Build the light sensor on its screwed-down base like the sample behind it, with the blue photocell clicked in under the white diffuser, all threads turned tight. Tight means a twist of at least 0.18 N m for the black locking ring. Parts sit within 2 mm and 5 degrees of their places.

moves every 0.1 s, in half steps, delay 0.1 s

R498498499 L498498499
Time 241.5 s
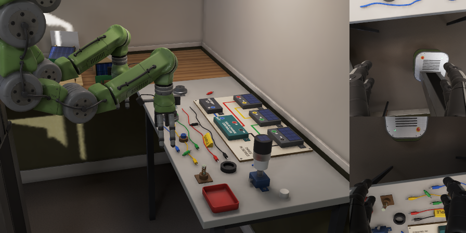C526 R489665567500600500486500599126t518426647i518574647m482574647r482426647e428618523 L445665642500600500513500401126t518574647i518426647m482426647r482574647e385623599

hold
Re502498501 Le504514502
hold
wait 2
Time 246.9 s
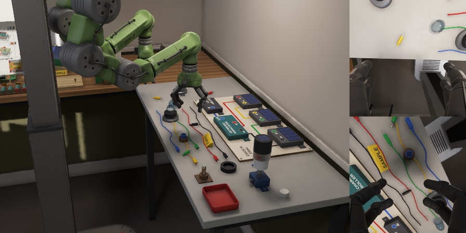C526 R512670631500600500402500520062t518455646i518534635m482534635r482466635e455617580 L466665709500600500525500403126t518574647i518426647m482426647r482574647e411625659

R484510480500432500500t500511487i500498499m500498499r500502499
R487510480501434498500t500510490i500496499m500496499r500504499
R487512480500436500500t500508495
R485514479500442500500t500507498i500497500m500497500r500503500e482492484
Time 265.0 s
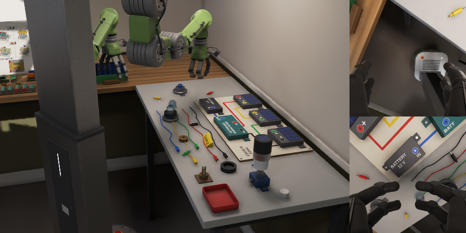C526 R527659690500600501455501411025t518479631i518520631m482520630r482480630e493605620 L427665719500600500570500429126t518574647i518426647m482426647r482574647e404627649

R545492375496508502500
R549498375498508501500e488512430
R554500375498508501500e490522438
R556500374498508501500e490520447 Le501500502
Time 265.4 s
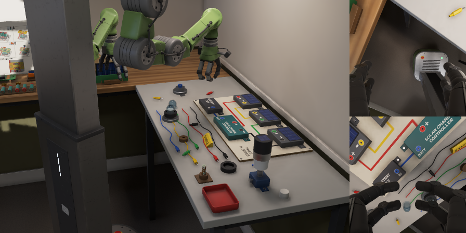C526 R536656666500600501450501413025t518479631i518520631m482520630r482480630e490606604 L427665719500600500570500429126t518574647i518426647m482426647r482574647e404627650

R557500377497508499500e493514456 Le500496500
R558500379497510499500e495504464
R559500376497510499500e499502469
R559498376497508499500e505508475 Le500498500
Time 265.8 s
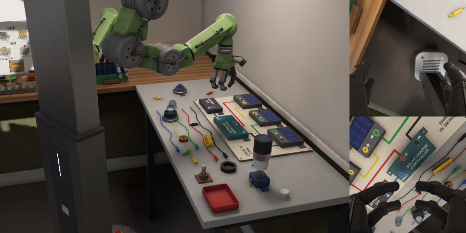C526 R548656640500600501445501416025t518479631i518520631m482520630r482480630e489610594 L427665719500600500570500429126t518574647i518426647m482426647r482574647e404626650

R557500377497508499500
R558500379497508499500
R560500378498508501500
R560498378498508501500
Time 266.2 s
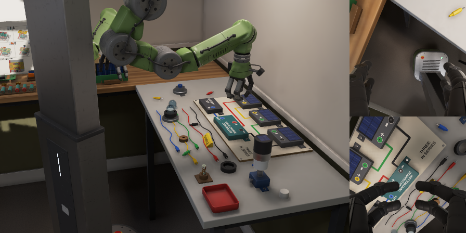C526 R561656615500600501440501420025t518479631i518520631m482520630r482480630e490610589 L427665719500600500570500429126t518574647i518426647m482426647r482574647e404626650

R559498376497508499500
R558500379497508499500
R558500379499508498500
R557498375499510498500
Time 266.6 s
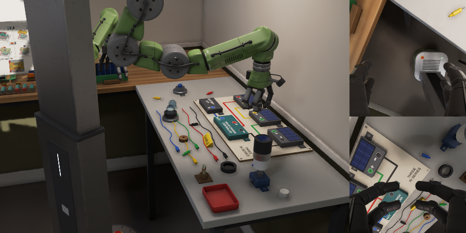C526 R573656590499600500436500423025t518479631i518520631m482520630r482480630e499608585 L427665719500600500570500429126t518574647i518426647m482426647r482574647e404626650

R548498373499510498500
R539498371497508499500
R522498366496508497500
R508498365498508496500
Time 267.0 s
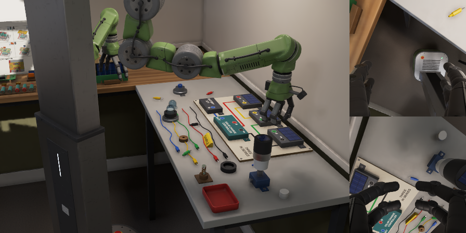C526 R584656565499600501431500428025t518479631i518520631m482520630r482480630e510606577 L427665719500600500570500429126t518574647i518426647m482426647r482574647e404626650

R495500365499508498500
R489508372497508499500
R489532397497506499500
R491560428
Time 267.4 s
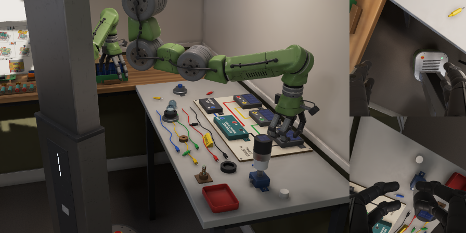C526 R585656537500600500427500432025t518479631i518520631m482520630r482480630e514604567 L427665719500600500570500429126t518574647i518426647m482426647r482574647e404626650

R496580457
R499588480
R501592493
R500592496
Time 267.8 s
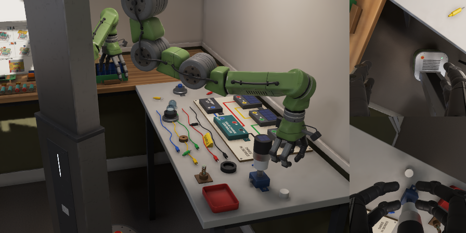C526 R584672526499600500426500433025t518479631i518520631m482520630r482480630e516609562 L427665719500600500570500429126t518574647i518426647m482426647r482574647e404626650

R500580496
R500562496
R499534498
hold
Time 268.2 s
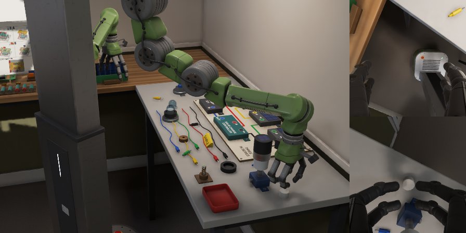C526 R584688525499600500426499433025t518479631i518520631m482520630r482480630e517614561 L427665719500600500570500429126t518574647i518426647m482426647r482574647e404626650

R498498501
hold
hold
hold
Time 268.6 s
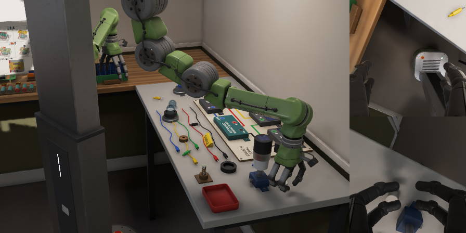C526 R584690525500600500426500433025t518479631i518520631m482520630r482480630e517615561 L427665719500600500570500429126t518574647i518426647m482426647r482574647e404626650

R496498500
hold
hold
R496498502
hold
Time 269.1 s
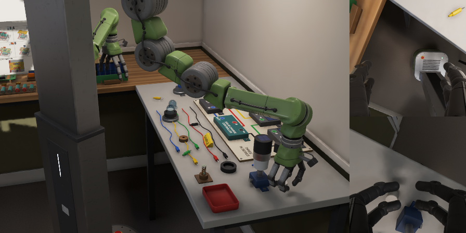C526 R584690525500600500426500433025t518479631i518520631m482520630r482480630e517615561 L427665719500600500570500429126t518574647i518426647m482426647r482574647e404626650

hold
R499474503500488500500e498484501
R499446507500474500500 Le500504500
R500420513500462500500
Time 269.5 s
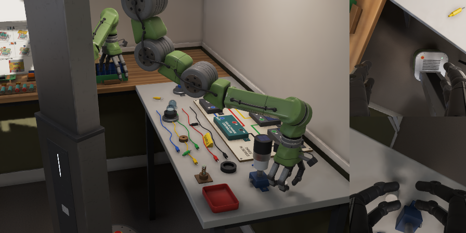C526 R584688525500600500428500431025t518479631i518520631m482520630r482480630e517614561 L427665719500600500570500429126t518574647i518426647m482426647r482574647e404626650

R498418526500454500500
R504452546502454499500
R507504560501460502500
R505550545501476502500
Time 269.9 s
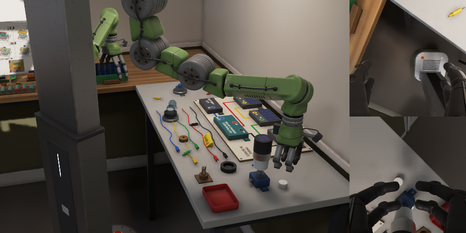C526 R585674531501600500452500412025t518479631i518520631m482520630r482480630e515609564 L427665719500600500570500429126t518574647i518426647m482426647r482574647e404627650

R502570521
R498566505
R498548501
R498524501
